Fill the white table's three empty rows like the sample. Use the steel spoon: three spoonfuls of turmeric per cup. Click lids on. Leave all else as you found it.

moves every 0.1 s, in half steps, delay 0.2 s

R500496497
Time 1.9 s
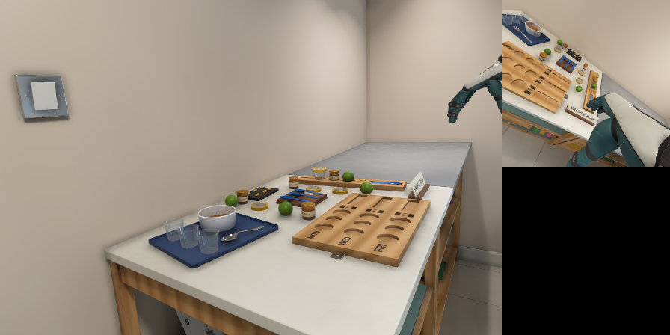C511 R644520459500600500428500569096t515488623i521606624m504606625r487607622l472604602e727438405

hold
R499494499
R500490500501500501500
R502486504502500504500
R505482507502500507500
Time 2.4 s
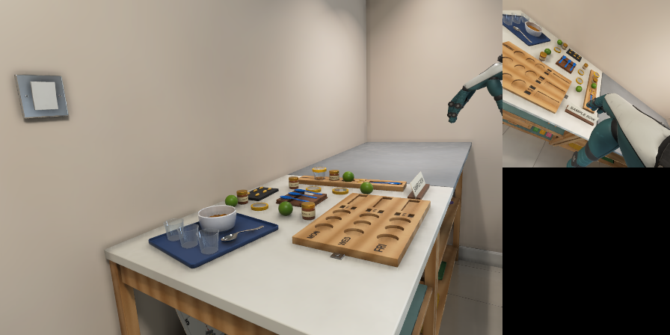C511 R644520459500600500428500569096t515488623i521606624m504606625r487607622l472604602e726438404

R505480510503502508500
R503476511503502508500
R503472514502502510500
R505468518503502511500
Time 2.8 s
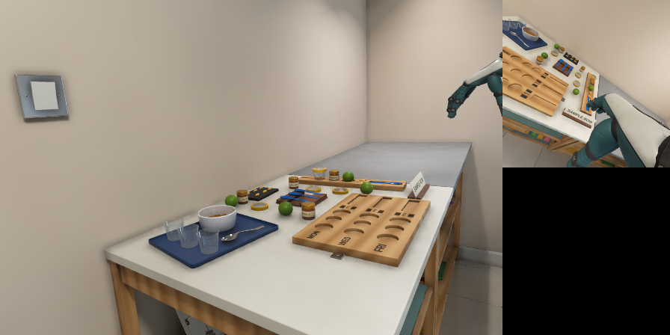C511 R645517462495600501429496570096t515488623i521606624m504606625r487607622l472604602e731441406

R508466521503502514500
R511464524505502515500
R512464525503502517500
R512462525503502517500
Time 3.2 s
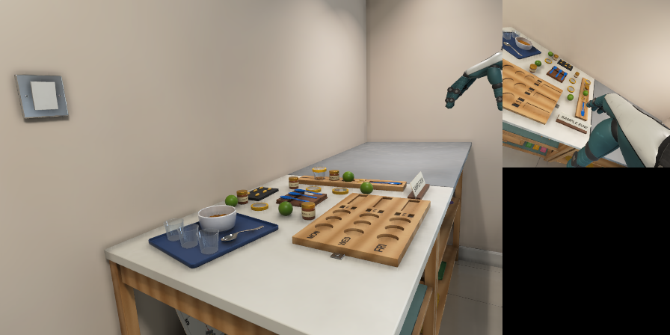C511 R646511466486599503430488571096t515488623i521606624m504606625r487607622l472604602e738445408

R515460528505504518500
R517460529504504520500
R518460530504504523500
R520460532504504523500
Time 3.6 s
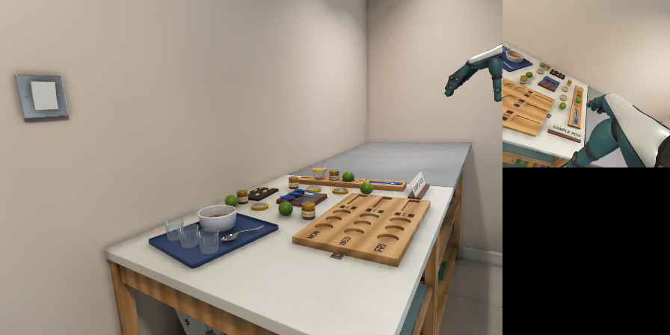C511 R648504472474596507434477572096t515488623i521606624m504606625r487607622l472604602e747455411

R520464532504504523500
R518466533504504523500
R518468533504504523500
R517470535502504524500
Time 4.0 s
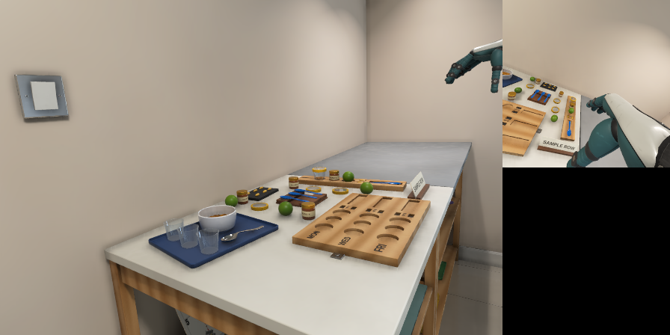C511 R652496480459591509440466573096t515488623i521606624m504606625r487607622l472604602e756469416

R515476533499504524500
R513480533499504524500
R507482534499504524500
R500486533497502524500e478594529
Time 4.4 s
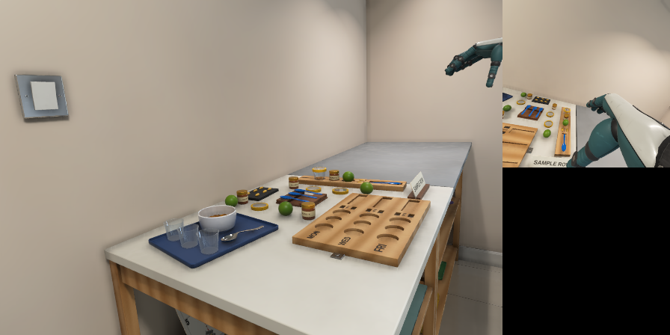C511 R656491488443581512450455574096t515488623i521606624m504606625r487607622l472604602e759493423

R494488530497502524500e467588530
R488490527497500521500e457592531
R481494523495500523500e443586529
R472494521494498521500e437578529
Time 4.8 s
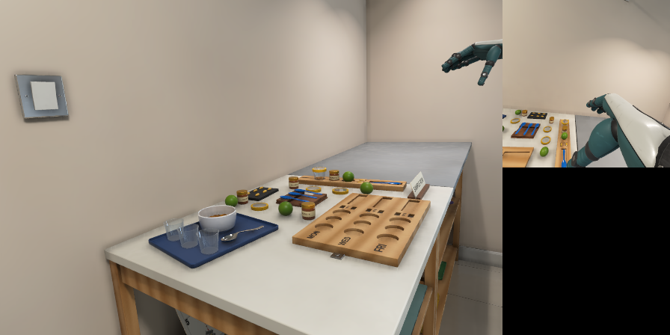C511 R655489494432572511459449576096t515488623i521606624m504606625r487607622l472604602e755507428

R464498518494498521500
R458492516495496520500
R455498516494496516500
R456504527496500510500
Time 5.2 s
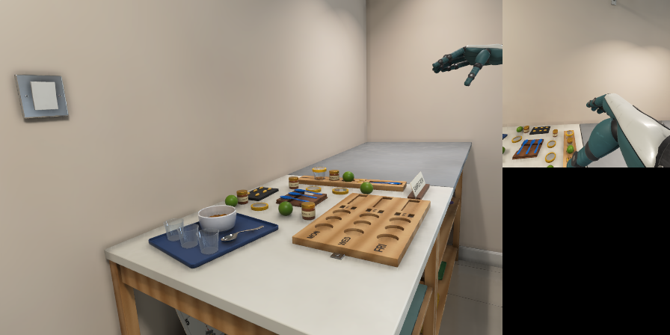C511 R649488499421561507465447577096t515488623i521606624m504606625r487607622l472604602e742524434

R461516543499506504500
R465532558500512494500
R467548565501516484500
R464560562501516479500
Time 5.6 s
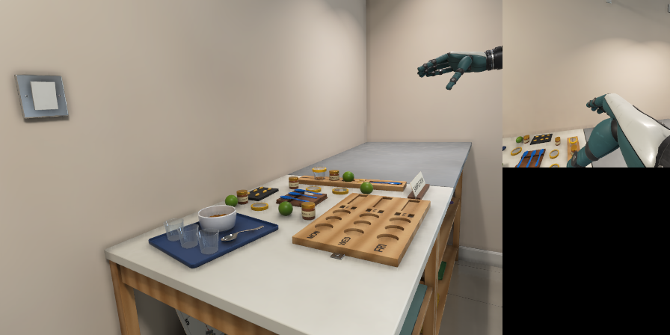C511 R640491506418557506469447579096t515488623i521606624m504606625r487607622l472604602e723534438

R457570553499512472500
R450572539497508468500
R441570522496504466500
R437566507496502466500
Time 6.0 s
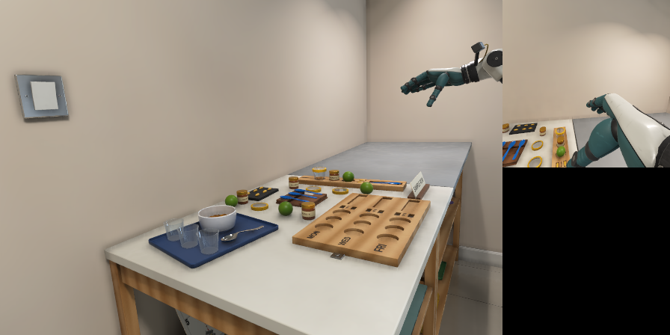C511 R633504519429570512468453582096t515488623i521606624m504606625r487607622l472604602e702538439

R433560493494498465500
R434554480494494465500
R434546471497490465500
R436540466499488466500
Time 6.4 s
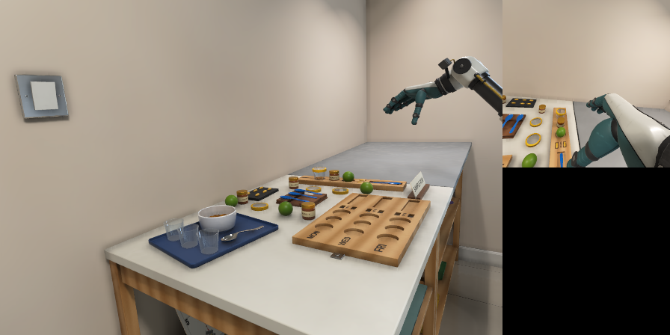C511 R620519521448585509458465584096t515488623i521606624m504606625r487607622l472604602e682536437

R439532460497488468500
R445526457497488468500
R450518454497486470500
R456514454500486473500
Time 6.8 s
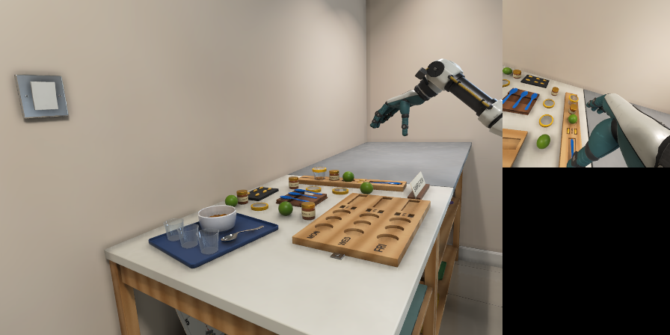C511 R608528514469595503444479580096t515488623i521606624m504606625r487607622l472604602e667531433

R462510456501486476500
R466506460501488479500
R472502466499490480500
R476500467501492484500
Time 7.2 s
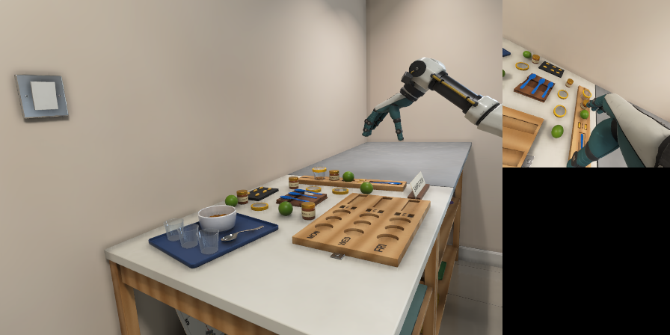C511 R600532505487599500434491574096t515488623i521606624m504606625r487607622l472604602e656527428

R482498472501492487500
R488498478501494490500
R492496485
R495498490500498497500
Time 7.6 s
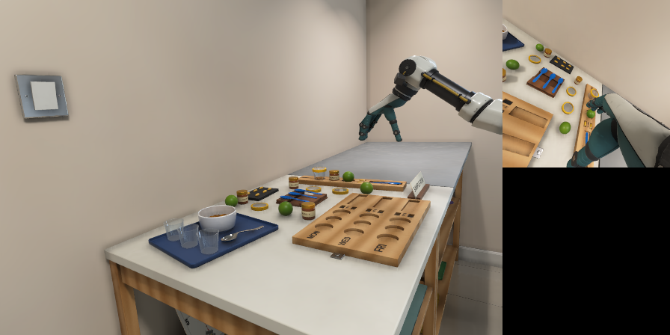C511 R596533500498600500429499570096t515488623i521606624m504606625r487607622l472604602e651523424

hold
hold
hold
hold
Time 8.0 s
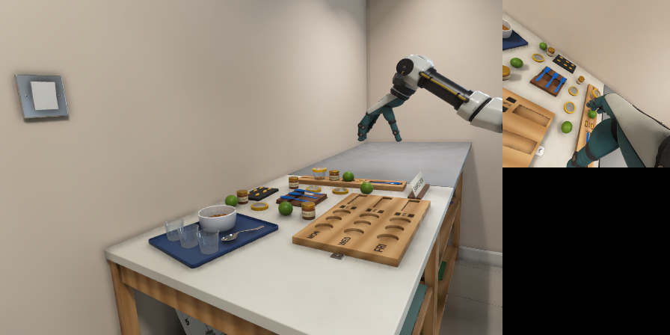C511 R595533499500600500428500569096t515488623i521606624m504606625r487607622l472604602e650522423

R501496496
R503494494
R503492494
hold
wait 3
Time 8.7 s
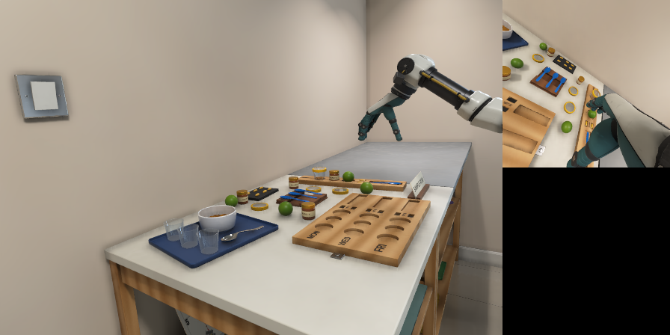C511 R595532498500600500428500569096t515488623i521606624m504606625r487607622l472604602e650522423

Ri499500500m500493500r500499500
Ri497500500m500467494r500480501l501492504
Ri495500500m501444473r501448487l503463506
Ri495500500m502449457r502437457l507439486
Rm501472460r502458447l506446460
Rm501492478r502486461l505473456
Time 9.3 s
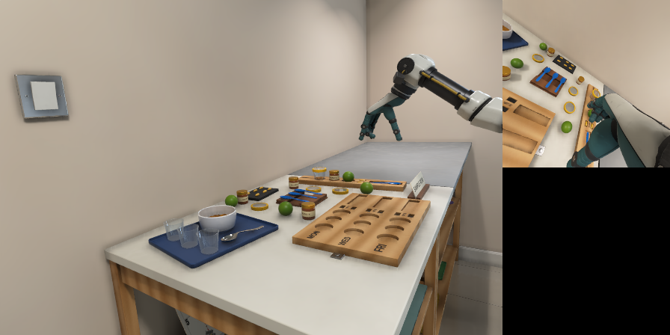C511 R595532498500600500428500569080t515488623i517605624m505560610r488568617l474580609e650522423

Rm501497492r501499487l501496474
Rm501500495r500500498l500500491
Rm500500496r500500498
Rt500502501i500496501r500500496l500500496
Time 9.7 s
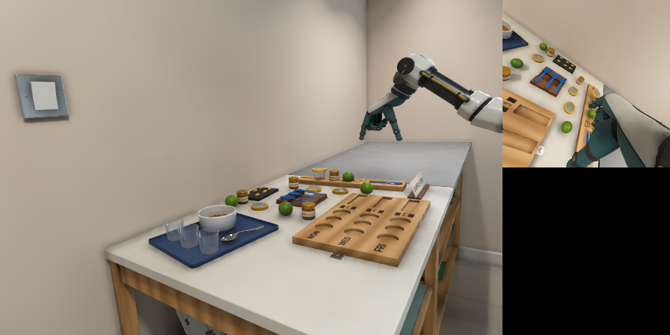C511 R595532498500600500428500569072t515488623i515605624m506543577r490540570l479539564e650522423

R518496495t500512502i500483499
R542496496t500512501i500483497
R569498499t500513501i500486492
R585496500i501487484
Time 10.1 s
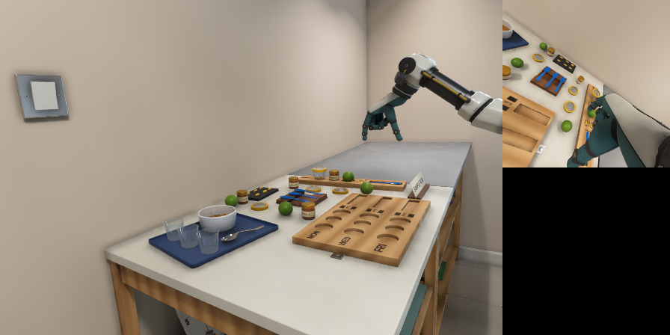C511 R597532498500600500428500569060t515493624i515593625m506543575r490540566l479539560e650523423

R582496500i501489487
R565496498t500500497i501490492
R538496497t500504493i501491498
Rt500510486i501489500
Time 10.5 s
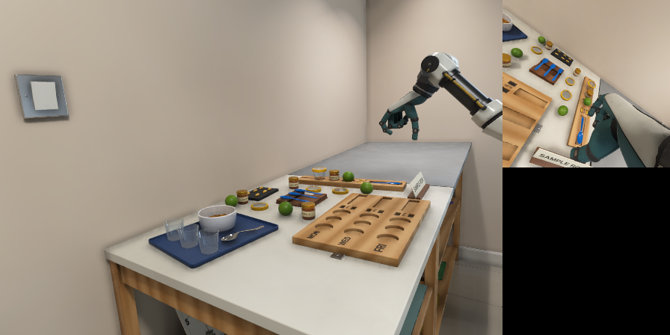C511 R613532498500600500428499570041t515504625i516576609m506543574r490540566l479539560e659532427

R503496497t501511484i501495500
Rt501510488i501496500
Rt501509494
Rt501510498
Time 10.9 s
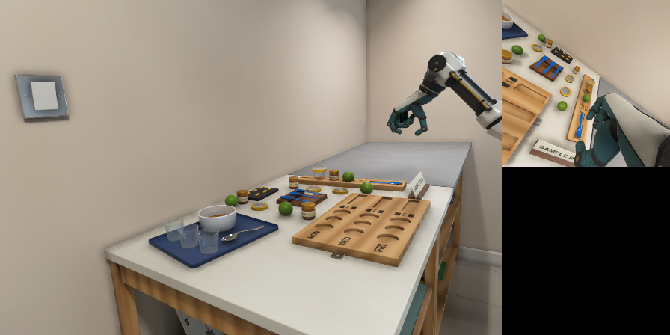C511 R616532498500600500428500569025t516515610i517567608m506543574r490540566l479539560e662534428

R500498497i500498499
Rt500505498i501493497m500500498r500501499l500501498e501496499
Rt500502500i499500500m500501500r500501500l500500499e504492496
Rt500503500i499501501m500500501e507488493
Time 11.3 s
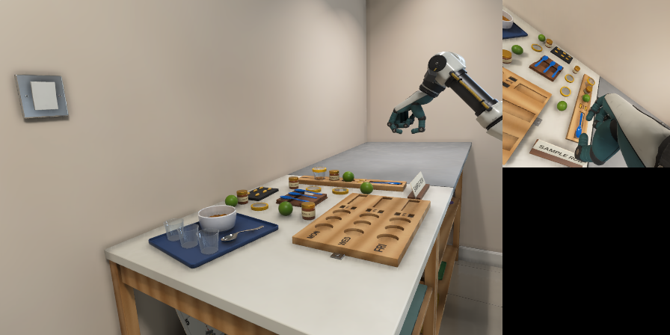C511 R616532499500600500428500569014t517525607i518564608m506543574r490540566l479539560e662534429

Rt500502500i499500500m500500501e508486491
R500500497t501508497i502492496m500500497r500500498l501501498e510484490
Rt501501500i500501500m500500499r500499500l500500501e511480488
R500500497m500500501l500500501e512478487
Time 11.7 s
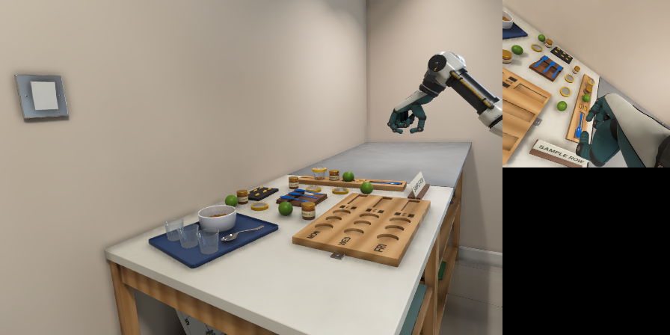C511 R616532498500600500428500569009t517529606i518563607m506543574r490541566l478539559e663532427

Rt500497502e512476487
Rr500500501e512474487
Re512472487
Re512472487
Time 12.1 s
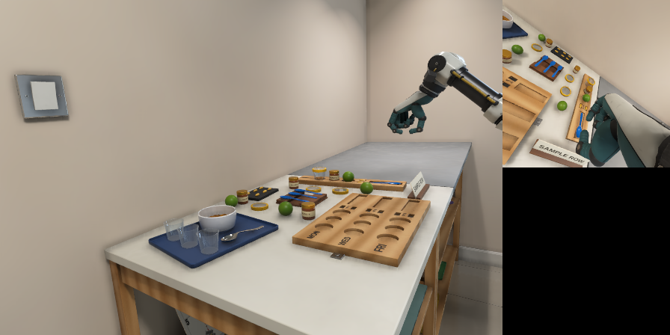C511 R616533498500600500428500569009t518530606i518564607m506543574r490540566l478539560e665528425

Re512472487
Re511470488
Re511468488
Re511468488
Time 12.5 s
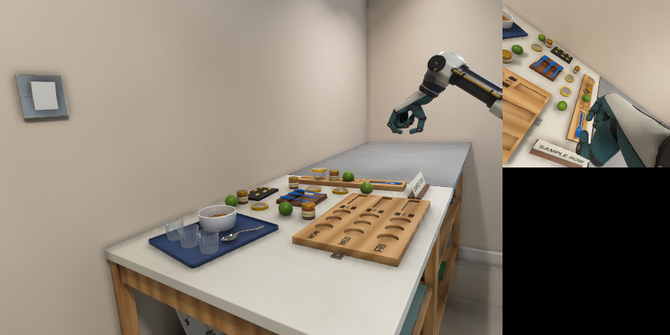C511 R616533498500600500428500569010t518529607i518564608m506543574r490540566l478539560e668523422

R501496496e510468490
Re510468490
Re508468491
R500496497e507472493
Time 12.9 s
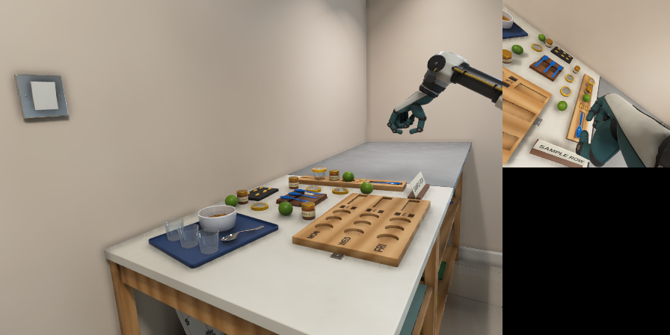C511 R616533498500600500428500569010t518529607i518564608m506543574r490540566l478539560e670516419

Re504478496
Re503482497
R500494497e503484497
Re503488500
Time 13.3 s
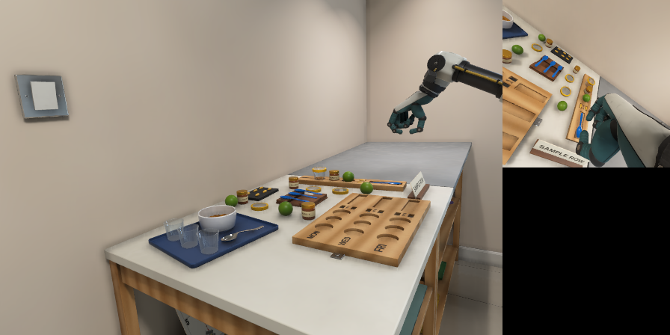C511 R616533498500600500428500569010t518529607i518564608m506543574r490540566l478539560e671511417

hold
hold
hold
hold
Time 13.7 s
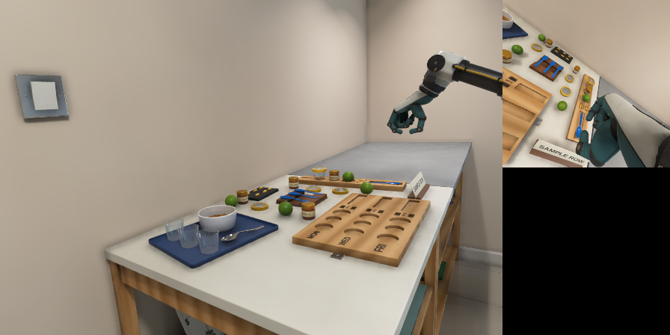C511 R616533498500600500428500569010t518529607i518564608m506543574r490540566l478539560e671509417

hold
B500499502
B501496508
B501492516
B502487524
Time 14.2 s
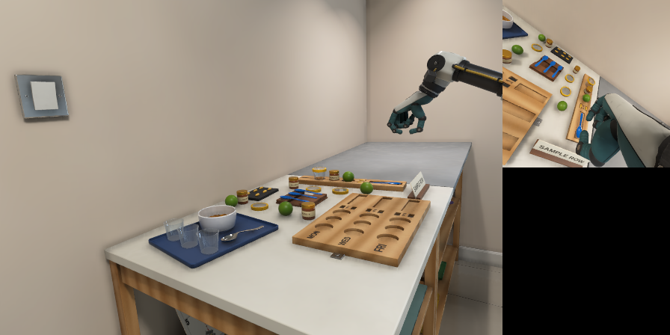C511 R616533498500600500428500569010t518529607i518564608m506543574r490540566l478539560e671509417

B502483531
B504479539
B504476547
B505472554
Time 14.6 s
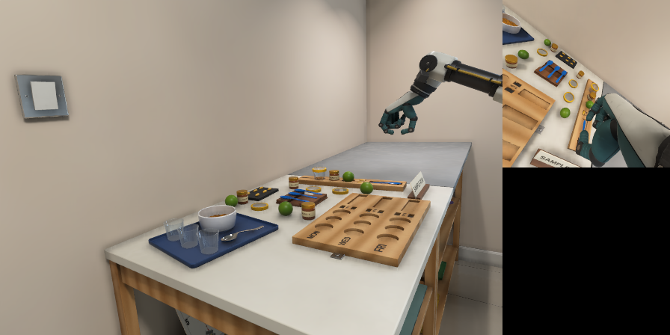C511 R608532498500600500424500565010t518529607i518564608m506543574r490540566l478539560e668509420

B506469560
B507467565
B507464570
B507461575
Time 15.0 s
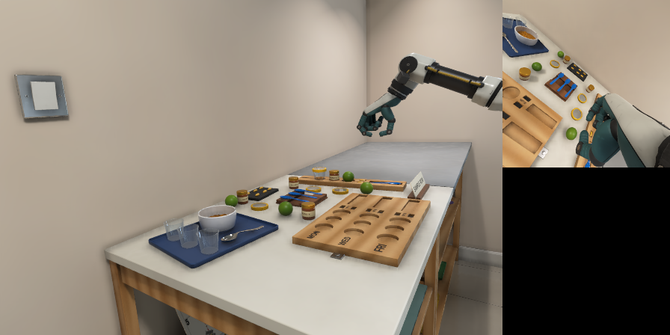C511 R585532494500600500414500550010t518529607i518564608m506543574r490540566l478539560e656509429

B508459578
B509458582
B510457584
B510455587
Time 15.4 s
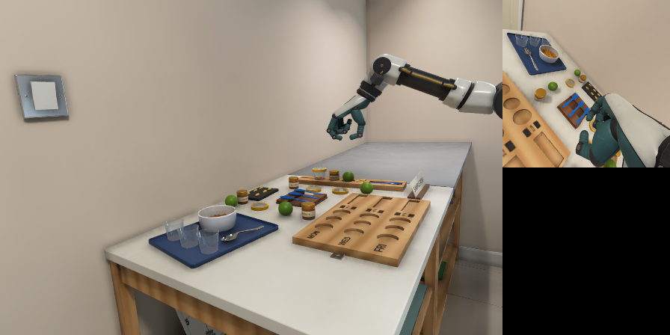C511 R562532485500600500406500533010t518529607i518564608m506543574r490540566l478539560e646509434

B510455588
B509455587
B509455587
B509456585
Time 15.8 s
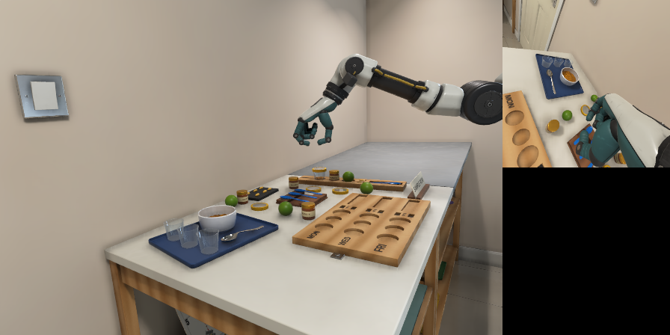C511 R531532464500600500400500506010t518529607i518564608m506543574r490540566l478539560e624509438

B509458583
B509459581
B508460577
B508463572
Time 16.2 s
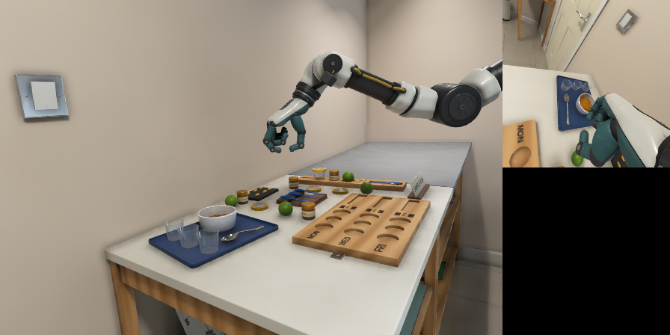C511 R513532443500600500401500484010t518529607i518564608m506543574r490540566l478539560e611509438

B507466567
B506468561
B505471555
B504475549
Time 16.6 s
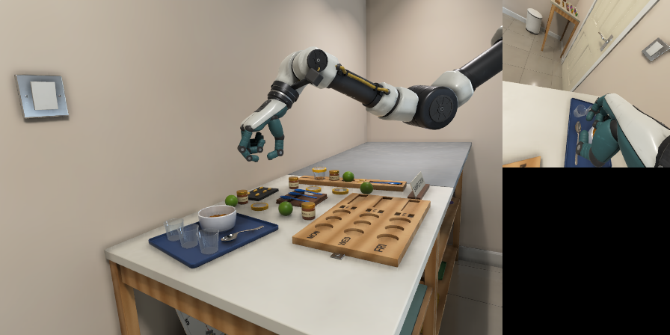C511 R499532418500600500407500463010t518529607i518564608m506543574r490540566l478539560e596509434

B504479542
B503482534
B502486526
B501491519
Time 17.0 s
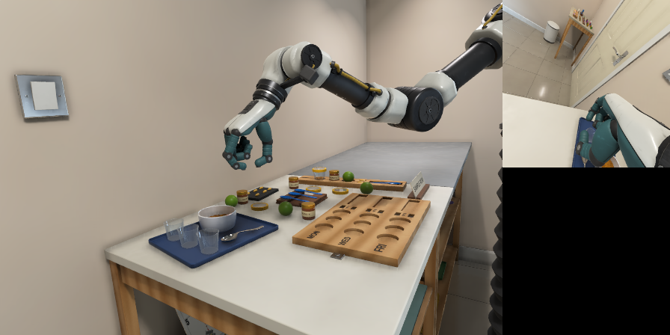C511 R493532400500600500413500450010t518529607i518564608m506543574r490540566l478539560e586509430

B501495511
hold
hold
hold
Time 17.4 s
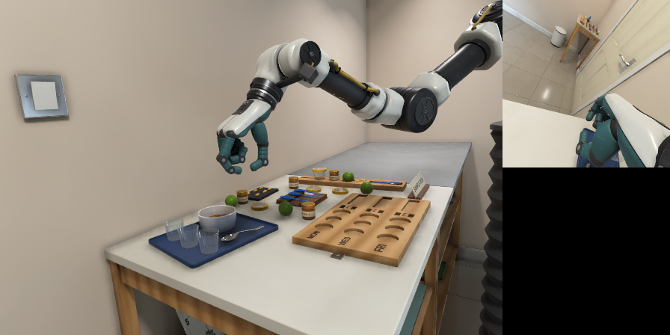C511 R491532392500600500416500445010t518529607i518564608m506543574r490540566l478539560e583509428

hold
hold
R505504527500506497500
R509514555500514494500
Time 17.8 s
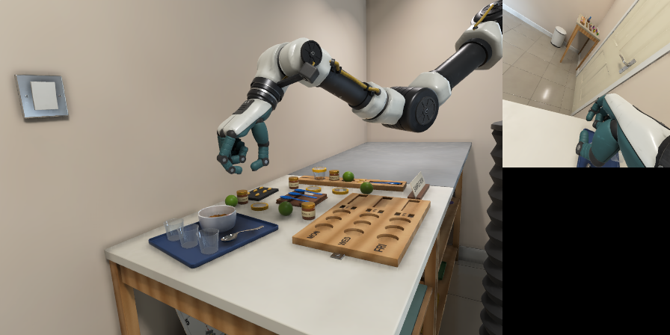C511 R491532392500600500416500445010t518529607i518564608m506543574r490540566l478539560e583509428

R510524586500522492500
R512528601498526490500
R513530610498528490500
R514530611498528490500
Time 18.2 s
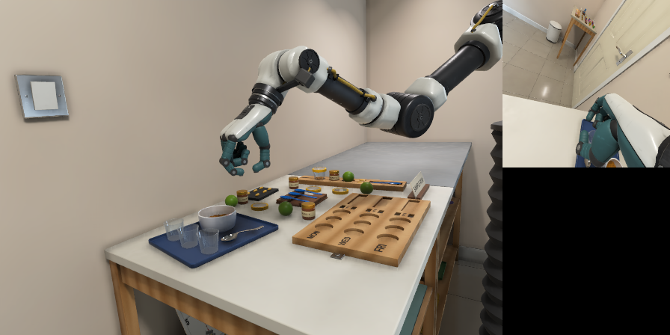C511 R492535402503600500412503453010t518529607i518564608m506543574r490540566l478539560e583513435

R514530608500528492500
R513530607500528492500
R514530608501530493500
R514530608501528493500
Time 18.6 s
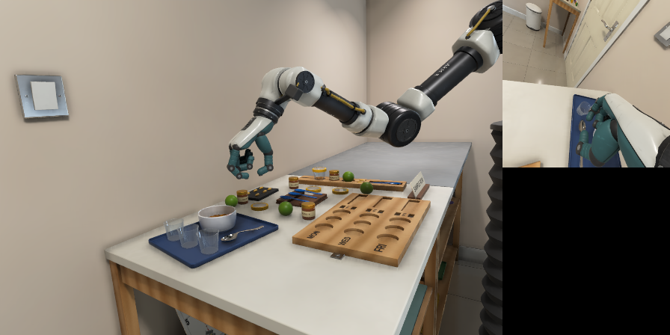C511 R494542424510599497405508471010t518529607i518564608m506543574r490540566l478539560e586519452

R515530610501528496500
R513530610501528496500
R514528608503528497500
R513530610504528498500
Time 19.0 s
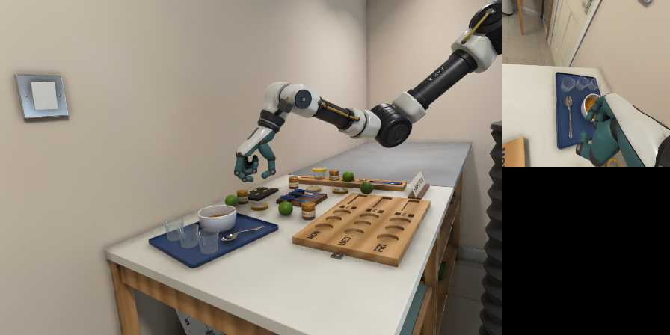C511 R497549447513599495401513491010t518529607i518564608m506543574r490540566l478539560e590521470

R515530607503526500500
R514530608503526500500
R515530610504524501500
R515530610506524503500
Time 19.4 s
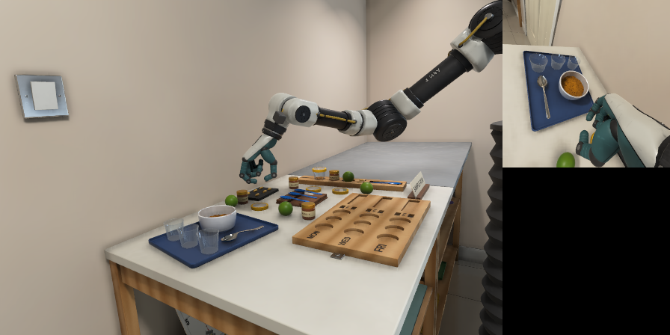C511 R499556469514599494402514510010t518529607i518564608m506543574r490540566l478539560e595518487

R515530607504524504500
R515528607504524504500
R515530610504524504500
R515530607505522507500
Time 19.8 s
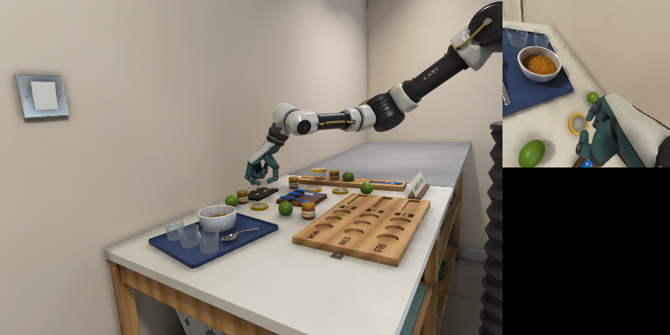C511 R502564494511599494405512530010t518529607i518564608m506543574r490540566l478539560e602510504

R515532607505522507500
R515530607506520508500
R515528607506520508500
R515528604507518507500
